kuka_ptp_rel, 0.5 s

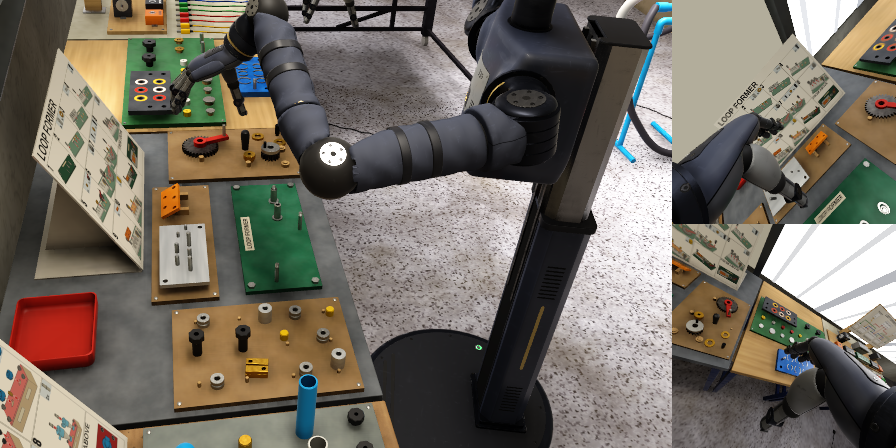R joints 33 102 -19 125 87 -65 34, 431 -393 255, 0 0 -100, 100 0 0, 96, tips 15 -12 123, 21 106 124, 4 106 125, -13 107 122, -28 104 102. L joints 81 25 -59 94 49 -98 54, 616 92 252, 0 0 -100, -100 0 0, 96, tips 15 12 123, 21 -106 124, 4 -106 125, -13 -107 122, -28 -104 102. Torso joints 708. Base. Camera 341 1257 890, 1 -80 -60, -99 -8 8

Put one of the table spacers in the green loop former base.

R: PTP_REL {A1 0.01, A2 0.00, A3 -0.06, A4 -0.06, A5 0.01, A6 0.05, A7 -0.06}
L: PTP_REL {A1 0.10, A2 -0.21, A3 -0.03, A4 -0.13, A5 -0.02, A6 -0.09, A7 0.06}
SET_base({forward 0.0, left 0.0, turn_left 11.91})
